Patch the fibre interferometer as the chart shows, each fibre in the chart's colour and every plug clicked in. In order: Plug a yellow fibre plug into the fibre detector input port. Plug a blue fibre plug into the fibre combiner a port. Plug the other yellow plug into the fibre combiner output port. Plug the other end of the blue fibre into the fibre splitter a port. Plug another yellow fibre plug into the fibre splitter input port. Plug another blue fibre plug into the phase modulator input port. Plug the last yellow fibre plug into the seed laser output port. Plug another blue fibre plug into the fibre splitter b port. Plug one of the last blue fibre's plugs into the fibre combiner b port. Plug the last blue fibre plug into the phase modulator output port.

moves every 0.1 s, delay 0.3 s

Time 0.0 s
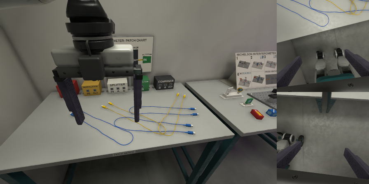C532 R630563289500600500600500506128e626505214 L479553301500600500600500506128e409499277 E497532

hold
B500500497
B500500489
B500500478
R501500499 B500500467
L501500500 B500500456
B500500448
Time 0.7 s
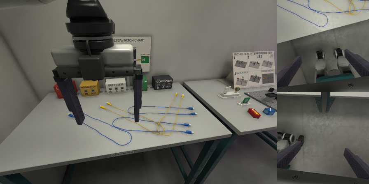C532 R630563289500600500600500506128e626505214 L479553301500600500600500506128e409499277 E497532

L501500500 B500500440
R500500499 B500500434
B500500429
B500500426
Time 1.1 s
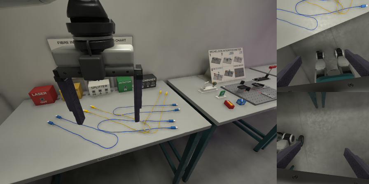C532 R630563289500600500600500506128e626505217 L479553301500600500600500506128e408499275 E497532

B500500424
R501500500 B500500424
B500500426
B500500430
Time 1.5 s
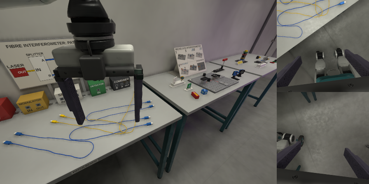C532 R630563288500600500600500506128e626505218 L480553301500600500600500506128e408499274 E497532

B500500434
R499500500 B500500440
B500500448
B500500457
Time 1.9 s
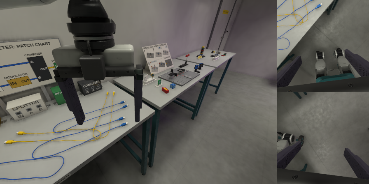C532 R630563288500600500600500506128e626505214 L480553301500600500600500506128e410499277 E496532

B500500467
R499500501 L499500500 B500500477
B500500488
R499500501 L499500500 B503500500
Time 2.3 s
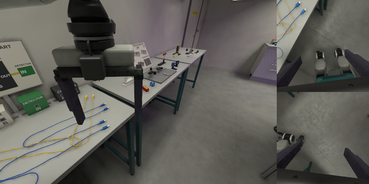C532 R630563288500600500600500506128e626505216 L479553301500600500600500506128e409499276 E496532

B512500512
B524500523
R499501504 L499501503 B536501534
B546502543
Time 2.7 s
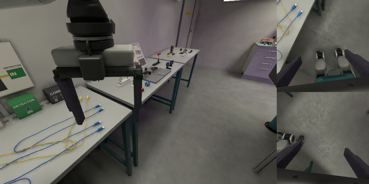C532 R630563289500600500600500506128e626505214 L479553301500600500600500506128e410499277 E496532

B554503550
B559503555
B562503558
B562503559
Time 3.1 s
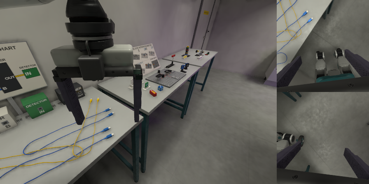C532 R630563289500600500600500506128e626505209 L479553301500600500600500506128e411499275 E496532

L499500500 B559503556
L499500499 B553503551
B546503544
B536502535
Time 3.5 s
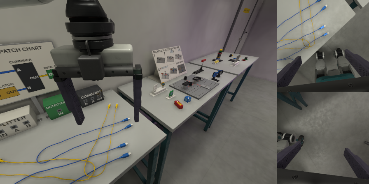C532 R630563289500600500600500506128e626505208 L479553301500600500600500506128e411499275 E497532

B525501524
L501499498 B513500513
R501499497
hold
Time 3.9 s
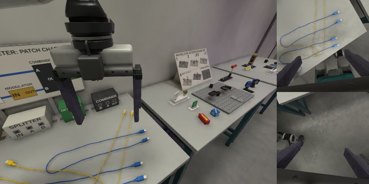C532 R630563289500600499600500506128e626505212 L479553301500600500600500506128e410499275 E497532

hold
hold
hold
hold
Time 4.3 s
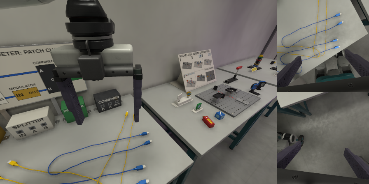C532 R630563289500600500600500506128e626505215 L479553301500600500600500506128e409499277 E496532

hold
E508502
E531508
E564517
E596526
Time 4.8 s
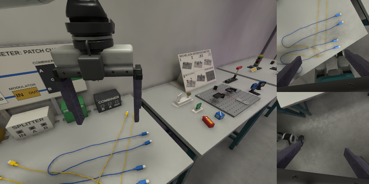C532 R630563289500600500600500506128e626505214 L479553301500600500600500506128e409499277 E497532

E619533
E626535
E618532
E594525
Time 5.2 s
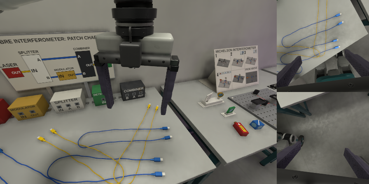C538 R643561239500600500595500470128e613503170 L507551303500600500595500470128e433497306 E517538

E559516
hold
hold
hold
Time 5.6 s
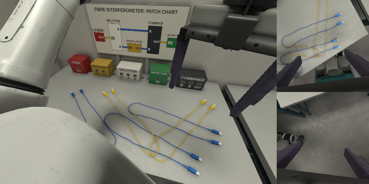C544 R635558180500600500575500434128e580501130 L537549295500600500575500434128e470494327 E541544

hold
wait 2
L505505505501501499460
L512511511501501499460
L523521519502502498460
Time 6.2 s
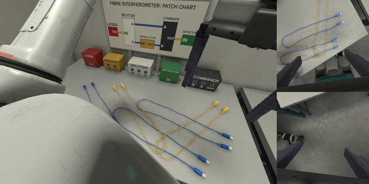C545 R631558171500600500571500429128e573500125 L541548292500600500571500429128e476494328 E545545

L533529527504503496500
L537533531505504495460e514516503
L538534532504504495460e514517503
L538534533504504494460e515519503
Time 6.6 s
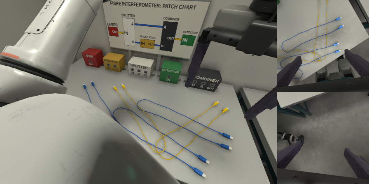C545 R631558171500600500571500429128e573500125 L546553297502600502569500428118e479497330 E545545

L538534533505504494460e515520502
L538534532505504494477e516521500
L538534532504504494500e518521498
L538534533504504494500
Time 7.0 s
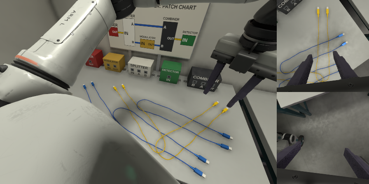C545 R631558171500600500571500429128e573500125 L563568311509599507565500424050e486505331 E545545

L538534533504503494500
L538536532504503494500
L536536530504504494500
L527530523504503495500
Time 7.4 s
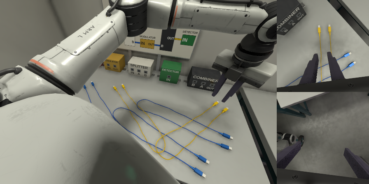C545 R631558171500600500571500429128e573500125 L581585327518598513560500420027e496518329 E545545

L517522514503502497500
L508512507
L503504502
hold
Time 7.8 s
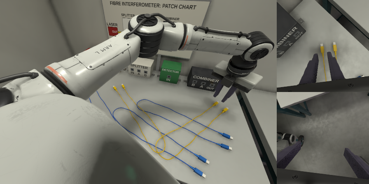C545 R631558171500600500571500429128e573500125 L593599338524596516556500417027e502527326 E545545

hold
L500500500
L500501500
L500508500e499501500
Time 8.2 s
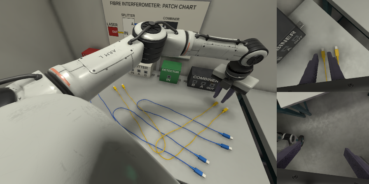C545 R631558171500600500571500429128e573500125 L596602340525595517556500417027e504530326 E545545

L500515500500501500500e500505500
L501518499e501508499
L501518500e500508499
L500514500
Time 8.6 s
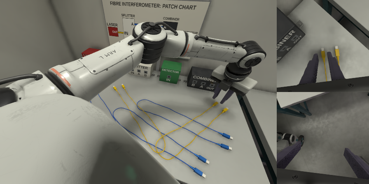C545 R631558171500600500571500429128e573500125 L596605340526595517555500417027e504530326 E545545

L500510500500500500473
L500505500
hold
hold
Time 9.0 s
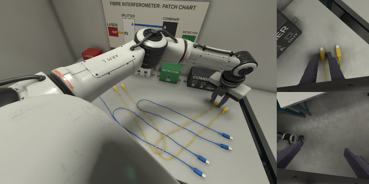C545 R631558171500600500571500429128e573500125 L596612340525595517555500416027e505534325 E545545

hold
hold
L500498500
L500491500
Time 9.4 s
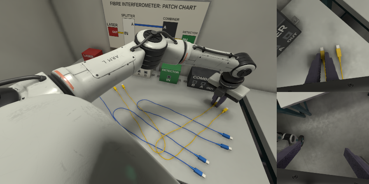C545 R631558171500600500571500429128e573500125 L596612340526595517555500416012e505535325 E545545

L499484501
L494479503500498500500
L486478506500495500500
L469482515500490500500
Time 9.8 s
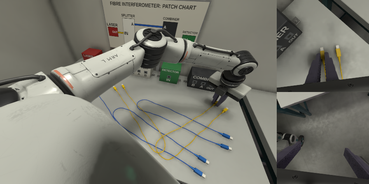C545 R631558171500600500571500429128e573500125 L596609340526595517555500416011e504533326 E545545

L453488523499485500500e461482525
L445493527499482500500e455482524
L442497527499481501500
L442499527499481501500
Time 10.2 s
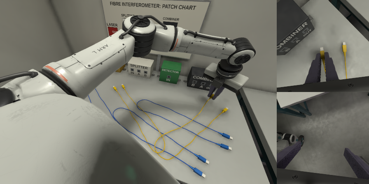C545 R631558171500600500571500429128e573500125 L586601345524595520564500423011e497528331 E545545

L442499529500480501500
L443501532500481501500e460494510
L449503532500482501500
L463506528500486501500
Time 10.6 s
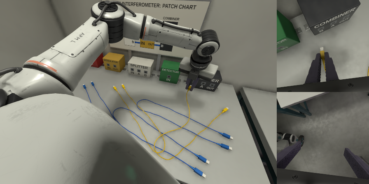C545 R631558171500600500571500429128e573500125 L557599359517595527586499448011e472522342 E545545

L478508523500492501500
L491506514500496500500
L499503506
hold
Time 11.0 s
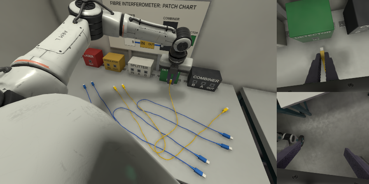C545 R631558171500600500571500429128e573500125 L541601370511595529594500466011e461521344 E545545

hold
hold
L502500505
L503500510
L503500509
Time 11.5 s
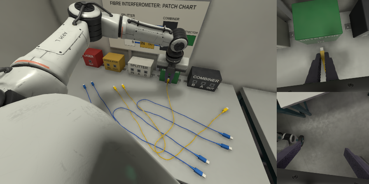C545 R631558171500600500571500429128e573500125 L540602373510595529595500468011e460523344 E545545

L502500508
L502500508
L503500508
L503500508
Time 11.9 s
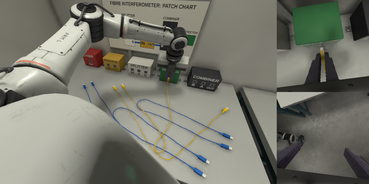C545 R631558171500600500571500429128e573500125 L541602376510595529595500468011e461523344 E545545

L504500510
L505501513
L505501516
L505501514
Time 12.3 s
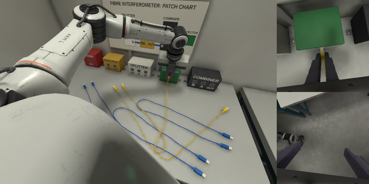C545 R631558171500600500571500429128e573500125 L542602379510595529595500468011e463524345 E545545

L504501512
L502501506
L500501500e493494500
L500501498
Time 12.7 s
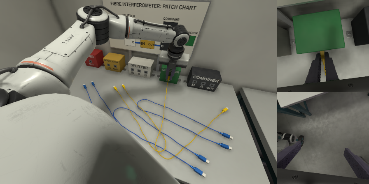C545 R632558172500600500571500429128e573500126 L542602381509596527595500468011e465525345 E545545

hold
L500500499
hold
L500500499499500500516
